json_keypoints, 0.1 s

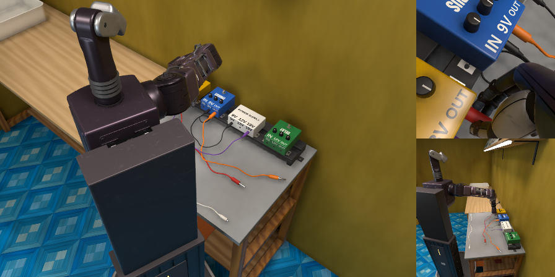R 478 -414 65, 45 -1 -89, -86 -25 -44, 11, tips 11 26 105, 20 49 106, 6 50 106, -9 36 47, -18 35 42. Base. Camera -618 124 1136, 59 -34 -73, -50 -87 0
{"arm": {"points": [423.2, -413.5, 172.3, 490.9, -410.5, 72.0, 464.4, -418.3, 58.6], "thumb": [11.3, 26.4, 104.6], "index": [20.3, 49.1, 105.9], "middle": [6.4, 50.4, 105.5], "ring": [-8.5, 36.4, 46.7], "little": [-18.3, 35.3, 42.5]}, "base": [0.0, 0.0, 0.000]}

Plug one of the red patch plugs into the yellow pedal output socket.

{"arm": {"points": [422.1, -412.0, 174.3, 492.7, -409.0, 75.6, 460.7, -418.3, 59.4], "thumb": [10.9, 22.5, 104.1], "index": [19.9, 54.6, 105.3], "middle": [6.6, 55.5, 105.0], "ring": [-8.6, 36.5, 46.4], "little": [-17.8, 34.5, 43.0]}, "base": [0.1, -0.1, 0.000]}
